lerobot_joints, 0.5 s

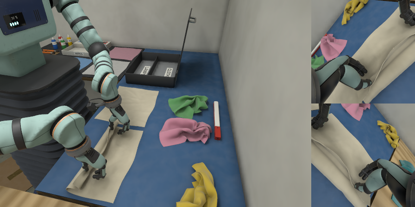R joints 24 49 -46 101 65 -86 69, 384 -251 30, -40 -1 -92, 92 4 -40, 18, tips 13 24 104, 18 55 105, 3 55 105. L joints 37 -1 -52 74 49 -107 96, 379 -62 29, -41 -1 -91, -91 -3 41, 19, tips 12 -23 105, 17 -55 105, 3 -55 105. Torso joints 356. Base. Camera 662 -528 527, -21 79 -58, 97 25 0
{"right_j1.pos": 23.9, "right_j2.pos": 49.0, "right_j3.pos": -45.6, "right_j4.pos": 101.4, "right_j5.pos": 65.2, "right_j6.pos": -85.7, "right_j7.pos": 69.4, "right_grip.pos": 23, "right_thumb_x.pos": 12.7, "right_thumb_y.pos": 23.8, "right_thumb_z.pos": 104.3, "right_index_x.pos": 17.9, "right_index_y.pos": 54.7, "right_index_z.pos": 105.4, "right_middle_x.pos": 3.0, "right_middle_y.pos": 55.1, "right_middle_z.pos": 105.2, "left_j1.pos": 36.7, "left_j2.pos": -0.7, "left_j3.pos": -51.6, "left_j4.pos": 74.4, "left_j5.pos": 49.3, "left_j6.pos": -106.6, "left_j7.pos": 95.9, "left_grip.pos": 24, "left_thumb_x.pos": 12.5, "left_thumb_y.pos": -23.5, "left_thumb_z.pos": 104.7, "left_index_x.pos": 17.4, "left_index_y.pos": -54.9, "left_index_z.pos": 105.3, "left_middle_x.pos": 3.4, "left_middle_y.pos": -55.4, "left_middle_z.pos": 105.2, "t1.pos": 355.7, "forward.pos": 0.0, "left.pos": 0.0, "turn_left.pos": 0.0}

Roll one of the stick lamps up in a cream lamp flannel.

{"right_j1.pos": 18.7, "right_j2.pos": 51.9, "right_j3.pos": -43.6, "right_j4.pos": 110.3, "right_j5.pos": 54.9, "right_j6.pos": -81.4, "right_j7.pos": 72.9, "right_grip.pos": 39, "right_thumb_x.pos": 12.6, "right_thumb_y.pos": 16.9, "right_thumb_z.pos": 104.2, "right_index_x.pos": 17.9, "right_index_y.pos": 61.7, "right_index_z.pos": 105.4, "right_middle_x.pos": 3.0, "right_middle_y.pos": 61.4, "right_middle_z.pos": 105.3, "left_j1.pos": 33.8, "left_j2.pos": 0.7, "left_j3.pos": -55.4, "left_j4.pos": 83.5, "left_j5.pos": 41.3, "left_j6.pos": -108.9, "left_j7.pos": 101.5, "left_grip.pos": 39, "left_thumb_x.pos": 12.4, "left_thumb_y.pos": -16.7, "left_thumb_z.pos": 104.7, "left_index_x.pos": 17.4, "left_index_y.pos": -62.1, "left_index_z.pos": 105.3, "left_middle_x.pos": 3.4, "left_middle_y.pos": -61.5, "left_middle_z.pos": 105.2, "t1.pos": 355.7, "forward.pos": 0.0, "left.pos": 0.0, "turn_left.pos": 0.0}
